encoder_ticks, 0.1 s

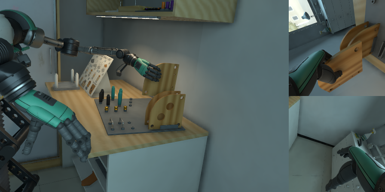R joints -4 54 42 103 64 -87 -12, 402 -548 1035, 0 0 -100, 100 0 0, 96, tips 15 -12 123, 21 106 124, 4 106 125, -13 107 122, -28 104 102. L joints 71 43 -68 77 74 -25 -82, 727 187 1042, 90 15 -40, -12 99 11, 2, tips 18 -37 123, 23 -55 125, 3 -53 125, -12 -51 121, -27 -50 108. Torso joints 300. Base. Camera 520 -1007 1303, 12 95 -29, 99 -10 8
1998,2660,2531,3217,2778,1054,1910,96,15,-12,123,21,106,124,4,106,125,-13,107,122,-28,104,102,2857,2542,1278,2928,2887,1765,1118,2,18,-37,123,23,-55,125,3,-53,125,-12,-51,121,-27,-50,108,300,0,0,2048

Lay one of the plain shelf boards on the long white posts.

1997,2659,2533,3220,2778,1053,1910,96,15,-12,123,21,106,124,4,106,125,-13,107,122,-28,104,102,2856,2544,1279,2931,2886,1766,1119,0,16,-69,107,19,-34,115,5,-42,119,-12,-48,120,-27,-51,109,301,0,1,2048
